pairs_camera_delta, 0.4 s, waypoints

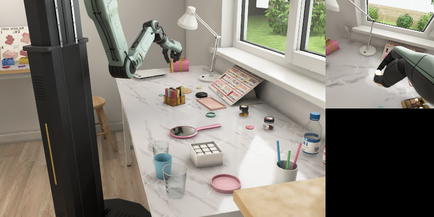R 51 -270 1817, -5 68 73, 98 -9 15, 7, tips 19 37 148, 21 72 150, 8 54 75, -14 52 68. Base. Camera 553, -3 -94 -34

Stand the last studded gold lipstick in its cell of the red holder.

position x=+54 y=+55 z=-138 rotation rx=-4.0 ry=+14.2 rz=+5.0 grip=-7 thumb thumb_x=+2 thumb_y=+17 thumb_z=-5 index index_x=+3 index_y=-17 index_z=-6 middle middle_x=+0 middle_y=-1 middle_z=+1 ring ring_x=+0 ring_y=+0 ring_z=+0 | base forward=+0 left=+0 turn_left=+0.0
